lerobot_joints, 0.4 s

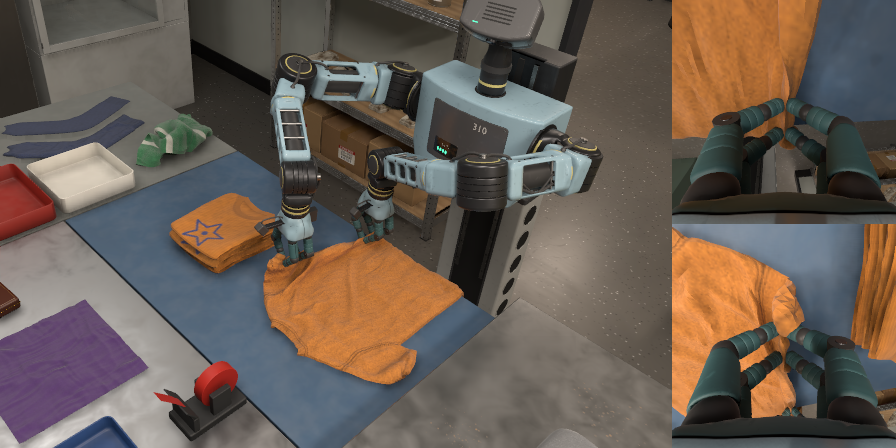R joints 103 31 -112 90 -81 79 -22, 505 -147 74, -1 -8 -100, -21 -98 8, 0, tips 19 -11 128, 19 6 127, -19 8 128, -19 -8 128. L joints 101 -6 -109 106 -87 62 20, 271 -118 33, 0 -10 -99, 0 -99 10, 0, tips 18 9 128, 19 -6 127, -19 -7 128, -19 8 128. Torso joints 637. Base. Camera 1254 651 994, -59 -53 -60, -70 71 7
{"right_j1.pos": 102.6, "right_j2.pos": 31.1, "right_j3.pos": -112.0, "right_j4.pos": 89.9, "right_j5.pos": -80.9, "right_j6.pos": 78.8, "right_j7.pos": -22.3, "right_grip.pos": 0, "right_thumb_x.pos": 18.8, "right_thumb_y.pos": -10.5, "right_thumb_z.pos": 128.4, "right_index_x.pos": 18.6, "right_index_y.pos": 5.9, "right_index_z.pos": 127.1, "right_middle_x.pos": -18.6, "right_middle_y.pos": 7.9, "right_middle_z.pos": 128.2, "right_ring_x.pos": -18.6, "right_ring_y.pos": -8.1, "right_ring_z.pos": 128.1, "left_j1.pos": 100.8, "left_j2.pos": -5.9, "left_j3.pos": -109.3, "left_j4.pos": 106.5, "left_j5.pos": -87.2, "left_j6.pos": 61.8, "left_j7.pos": 20.4, "left_grip.pos": 0, "left_thumb_x.pos": 18.4, "left_thumb_y.pos": 9.1, "left_thumb_z.pos": 128.2, "left_index_x.pos": 18.6, "left_index_y.pos": -6.5, "left_index_z.pos": 127.3, "left_middle_x.pos": -18.6, "left_middle_y.pos": -7.5, "left_middle_z.pos": 127.6, "left_ring_x.pos": -18.6, "left_ring_y.pos": 8.3, "left_ring_z.pos": 128.0, "t1.pos": 637.2, "forward.pos": 0.0, "left.pos": 0.0, "turn_left.pos": 0.0}

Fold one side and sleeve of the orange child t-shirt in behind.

{"right_j1.pos": 102.9, "right_j2.pos": 26.1, "right_j3.pos": -110.2, "right_j4.pos": 87.9, "right_j5.pos": -80.3, "right_j6.pos": 80.8, "right_j7.pos": -28.3, "right_grip.pos": 0, "right_thumb_x.pos": 18.3, "right_thumb_y.pos": 11.8, "right_thumb_z.pos": 115.9, "right_index_x.pos": 18.6, "right_index_y.pos": -24.9, "right_index_z.pos": 104.1, "right_middle_x.pos": -18.6, "right_middle_y.pos": -25.2, "right_middle_z.pos": 103.9, "right_ring_x.pos": -18.6, "right_ring_y.pos": 24.6, "right_ring_z.pos": 104.8, "left_j1.pos": 101.3, "left_j2.pos": -1.8, "left_j3.pos": -109.5, "left_j4.pos": 111.0, "left_j5.pos": -89.3, "left_j6.pos": 59.3, "left_j7.pos": 21.4, "left_grip.pos": 0, "left_thumb_x.pos": 18.4, "left_thumb_y.pos": -13.7, "left_thumb_z.pos": 115.0, "left_index_x.pos": 18.6, "left_index_y.pos": 24.0, "left_index_z.pos": 104.8, "left_middle_x.pos": -18.6, "left_middle_y.pos": 23.8, "left_middle_z.pos": 105.0, "left_ring_x.pos": -18.6, "left_ring_y.pos": -24.7, "left_ring_z.pos": 103.8, "t1.pos": 637.2, "forward.pos": 0.1, "left.pos": -0.3, "turn_left.pos": 0.0}
